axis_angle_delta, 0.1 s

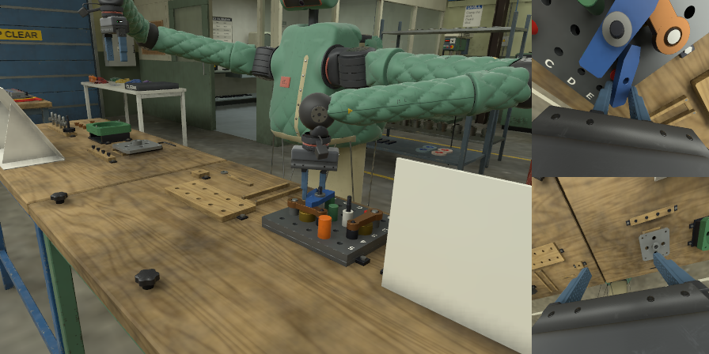R 737 -229 362, 0 0 -100, 0 -100 0, 110. L 538 480 43, 0 -1 -100, 63 -78 1, 29. Base. Camera 1212 1095 382, -61 -73 -31, -77 64 1

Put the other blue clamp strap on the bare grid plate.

right position: 0.0 0.0 0.0; rotation: 0.99 0.15 0.00 0.1
left position: 0.1 -1.2 0.6; rotation: 0.04 -0.01 -1.00 3.8; gripper: 0.0
base: 0.0 0.0 0.0
